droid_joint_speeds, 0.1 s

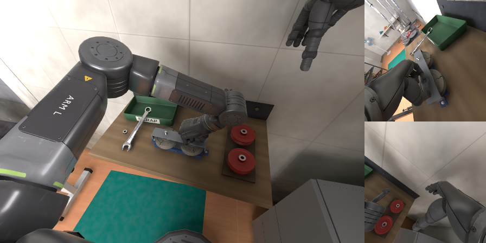R joints 116 36 -74 99 -99 100 -120, 472 -159 1264, 0 0 -100, 100 0 0, 96, tips 15 -12 123, 21 106 124, 4 106 125, -13 107 122, -28 104 102. L joints 100 7 -112 93 92 -104 170, 421 55 942, 0 -1 -100, -4 -100 1, 5, tips 17 -33 106, 18 -60 108, 7 -45 63, -10 -42 56, -22 -42 51. Torso joints 322. Base. Head 14 46. Camera 81 -3 1415, 66 18 -73, 24 -97 -2

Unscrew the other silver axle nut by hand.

[0.01, 0.01, 0.01, 0.00, 0.01, 0.01, -0.01, 0.00, 0.000, 0.000, 0.000, 0.000, 0.000, 0.000, 0.000, 0.000, 0.000, 0.000, 0.000, 0.000, 0.000, 0.000, 0.000, 0.78, -0.53, -1.08, -0.28, 1.23, 0.88, 0.10, 1.00, 0.000, 0.000, 0.000, 0.000, 0.000, 0.000, 0.000, 0.000, 0.000, 0.000, 0.000, 0.000, 0.000, 0.000, 0.000, -0.005, 0.000, 0.000, 0.00, 0.00, 0.00]
